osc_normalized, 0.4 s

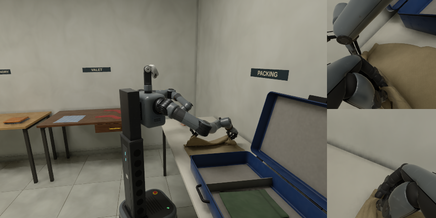R 676 -302 80, 13 40 -91, 95 -32 -1, 0, tips 16 45 120, 25 60 125, 6 61 124, -13 56 121. L 352 -215 139, 0 1 -100, -83 55 0, 0, tips 17 -45 121, 25 -59 125, 6 -58 124, -13 -51 121. Base. Camera -606 -1299 723, 51 83 -25, 85 -53 -2

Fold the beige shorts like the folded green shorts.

[-0.046, -0.101, -0.059, 0.021, -0.008, 0.000, 1.00, 0.000, 0.000, 0.000, 0.000, 0.000, 0.000, 0.000, 0.000, 0.000, 0.000, 0.000, 0.000, -0.071, -0.166, -0.129, -0.035, 0.031, -0.039, 1.00, 0.000, 0.000, 0.000, 0.000, 0.000, 0.000, 0.000, 0.000, 0.000, 0.000, 0.000, 0.000, 0.000, 0.000, 0.000]
